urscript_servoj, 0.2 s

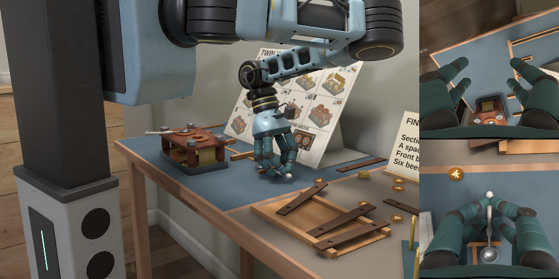R joints 83 39 -111 124 -105 95 103, 310 -187 846, -9 -39 -92, -97 25 -1, 0, tips 18 -6 132, 19 8 131, -19 11 132, -19 -11 132. L joints 88 78 -90 120 -92 88 9, 404 317 951, 0 0 -100, 84 -54 0, 59, tips 18 38 131, 19 -38 131, -19 -38 131, -19 38 131. Torso joints 700. Base. Camera -441 -746 1179, 66 70 -27, 72 -70 -3
servoj([1.4491, 0.6829, -1.9402, 2.1623, -1.8255, 1.6604, 1.7969]) # right
rq_move(255) # right
set_thumb([0.018, -0.006, 0.132]) # right
set_index([0.019, 0.008, 0.131]) # right
set_middle([-0.019, 0.011, 0.132]) # right
set_ring([-0.019, -0.011, 0.132]) # right
servoj([1.5280, 1.3548, -1.5761, 2.0865, -1.6044, 1.5345, 0.1599]) # left
rq_move(120) # left
set_thumb([0.018, 0.038, 0.131]) # left
set_index([0.019, -0.038, 0.131]) # left
set_middle([-0.019, -0.038, 0.131]) # left
set_ring([-0.019, 0.038, 0.131]) # left
set_torso([0.700])
set_base([0.000, 0.000, 0.0000])

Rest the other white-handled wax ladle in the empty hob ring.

set_thumb([0.018, -0.003, 0.130]) # right
set_index([0.019, 0.003, 0.129]) # right
set_middle([-0.019, 0.003, 0.129]) # right
set_ring([-0.019, -0.003, 0.129]) # right
set_thumb([0.019, 0.038, 0.131]) # left
set_base([0.000, 0.000, -0.0001])
